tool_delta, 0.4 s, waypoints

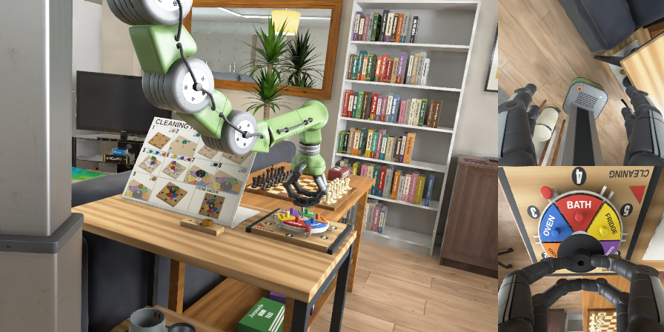R 200 328 1171, 9 98 19, -90 0 44, 22, tips 17 -19 131, 18 19 131, -18 6 129, -18 -4 130. L -628 231 1029, -1 100 0, 89 0 45, 126, tips 18 74 147, 18 -74 147, -18 -74 147, -18 74 147. Base. Camera 422, 2 20 98, 100 -9 0

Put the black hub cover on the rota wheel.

R501500502500499500485t501509496i499485493m500489494r500511494 L500500500 B500500500
